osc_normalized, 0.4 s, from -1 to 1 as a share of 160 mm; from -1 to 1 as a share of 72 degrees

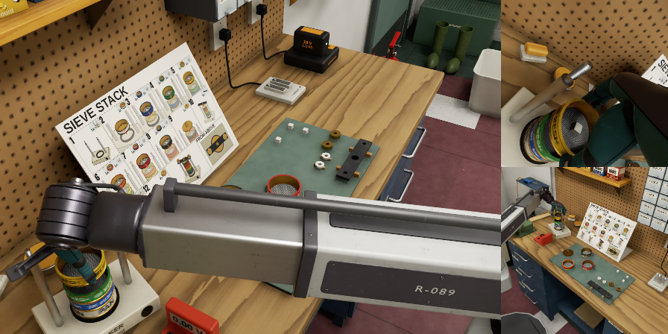R 703 298 162, -4 -13 -99, 97 -25 0, 72, tips 15 3 122, 24 90 123, 6 90 123, -8 28 65, -17 31 57. Base. Camera 166 541 794, 46 -62 -64, -80 -60 0

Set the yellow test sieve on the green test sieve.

[-0.005, -0.005, -0.103, -0.001, -0.001, 0.007, -0.24, 0.000, 0.000, 0.000, 0.000, 0.000, 0.000, 0.000, 0.000, 0.000, 0.000, 0.000, 0.000, 0.000, 0.000, 0.000, 0.000, 0.000, 0.000]
